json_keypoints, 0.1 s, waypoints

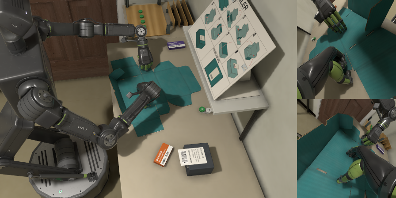R 494 -56 15, 1 1 -100, 4 100 1, 90, tips 16 -7 124, 21 99 125, 5 96 123, -12 100 122, -28 99 105. L 568 161 -5, -1 6 -100, 4 100 6, 5, tips 16 -18 107, 19 -32 78, 6 -44 74, -10 -40 66, -21 -39 60. Base. Camera 204 -891 1184, 22 56 -80, 94 -33 2
{"right": {"points": [492.5, -57.3, 135.0, 491.9, -110.9, 14.5, 496.0, -1.4, 15.6], "thumb": [15.5, -7.5, 124.3], "index": [21.3, 98.7, 125.0], "middle": [5.1, 95.6, 123.5], "ring": [-12.4, 99.8, 121.7], "little": [-28.2, 99.1, 104.5]}, "left": {"points": [569.7, 153.9, 114.6, 568.6, 173.7, -4.4, 567.6, 148.6, -5.9], "thumb": [16.4, -17.7, 107.1], "index": [19.5, -31.9, 78.4], "middle": [6.0, -43.9, 74.2], "ring": [-9.9, -40.0, 66.3], "little": [-21.3, -39.1, 59.8]}, "base": [0.0, 0.0, 0.000]}

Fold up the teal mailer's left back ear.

{"right": {"points": [491.6, -56.9, 114.5, 489.2, -114.0, -4.2, 493.6, -5.5, -6.8], "thumb": [15.1, -4.0, 124.8], "index": [21.3, 98.6, 125.1], "middle": [4.1, 98.9, 125.7], "ring": [-12.5, 100.6, 121.7]}, "left": {"points": [570.1, 146.9, 134.7, 568.8, 166.0, 15.6, 567.6, 141.8, 14.2], "thumb": [16.6, -19.2, 105.9], "index": [19.5, -31.8, 78.4], "middle": [6.0, -43.9, 74.3], "ring": [-10.0, -40.1, 66.9], "little": [-20.6, -39.1, 59.5]}, "base": [-0.6, 0.3, -0.001]}
